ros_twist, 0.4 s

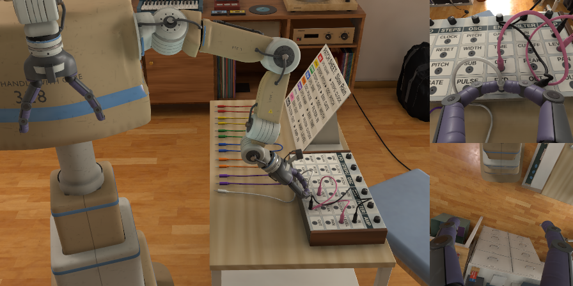R 284 10 1239, 0 0 -100, 0 100 0, 126, tips 0 -74 146, 0 74 147. L 173 640 807, 18 71 -68, 97 -25 -1, 5, tips 0 11 130, 0 -11 131. Base. Camera 1145 78 1732, -79 22 -57, 28 96 -2

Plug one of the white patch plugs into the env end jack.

right_twist: {linear: {x: 0.000, y: 0.001, z: 0.000}, angular: {x: 0.00, y: 0.00, z: 0.00}}
right_gripper: {position: 0.126}
right_thumb: {thumb_x: 0.000, thumb_y: 0.000, thumb_z: 0.000}
right_index: {index_x: 0.000, index_y: 0.000, index_z: 0.000}
left_twist: {linear: {x: 0.002, y: 0.003, z: -0.017}, angular: {x: 0.00, y: 0.00, z: 0.00}}
left_gripper: {position: 0.000}
left_thumb: {thumb_x: 0.000, thumb_y: -0.001, thumb_z: -0.002}
left_index: {index_x: 0.000, index_y: 0.004, index_z: -0.004}
cmd_vel: {linear: {x: 0.000, y: 0.000}, angular: {z: 0.000}}
